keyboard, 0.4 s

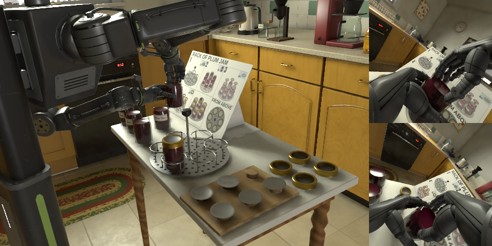R -67 317 1141, 0 100 0, 19 0 98, 51, tips 13 8 105, 18 71 105, 3 72 105, -11 67 102, -23 67 92. L -64 355 1144, 98 18 2, 2 -1 -100, 81, tips 13 10 103, 18 -90 104, 3 -90 105, -11 -90 102, -23 -87 86. Base. Camera 532, -3 39 92, 100 7 0

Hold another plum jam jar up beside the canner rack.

R> x15 L> d4
